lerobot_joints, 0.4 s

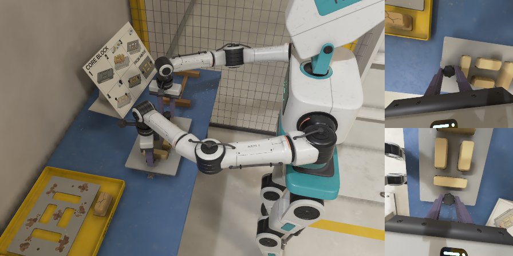R joints 75 4 -64 43 62 -96 -53, 609 -86 907, 0 0 -100, 100 -3 0, 37. L joints 83 20 -87 55 -95 87 52, 605 172 906, 0 0 -100, 30 -96 0, 37. Torso joints 392. Base. Camera 267 928 1942, 15 -67 -73, -98 -22 0
{"right_j1.pos": 75.4, "right_j2.pos": 3.6, "right_j3.pos": -64.1, "right_j4.pos": 43.3, "right_j5.pos": 61.8, "right_j6.pos": -95.7, "right_j7.pos": -53.3, "right_grip.pos": 29, "left_j1.pos": 83.5, "left_j2.pos": 19.8, "left_j3.pos": -87.3, "left_j4.pos": 54.7, "left_j5.pos": -95.4, "left_j6.pos": 86.6, "left_j7.pos": 52.1, "left_grip.pos": 29, "t1.pos": 392.3, "forward.pos": 0.0, "left.pos": 0.0, "turn_left.pos": 0.0}

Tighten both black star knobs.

{"right_j1.pos": 72.9, "right_j2.pos": 3.2, "right_j3.pos": -58.2, "right_j4.pos": 44.6, "right_j5.pos": 56.0, "right_j6.pos": -97.8, "right_j7.pos": -3.0, "right_grip.pos": 0, "left_j1.pos": 83.8, "left_j2.pos": 20.1, "left_j3.pos": -88.1, "left_j4.pos": 54.9, "left_j5.pos": -94.6, "left_j6.pos": 86.2, "left_j7.pos": 1.3, "left_grip.pos": 21, "t1.pos": 392.5, "forward.pos": 0.0, "left.pos": 0.0, "turn_left.pos": 0.0}
